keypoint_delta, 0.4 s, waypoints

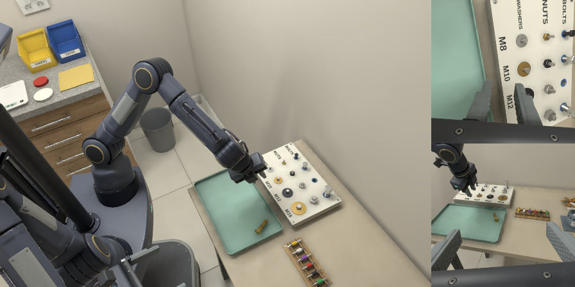R -199 760 292, 76 34 56, 61 -6 -79, 110. L 41 922 650, 36 90 24, 90 -41 17, 28. Base. Camera 1023, -8 75 66, 99 11 0

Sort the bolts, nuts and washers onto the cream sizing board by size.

R500500500500500500500500500 L489514422499494516496482554 B500500500
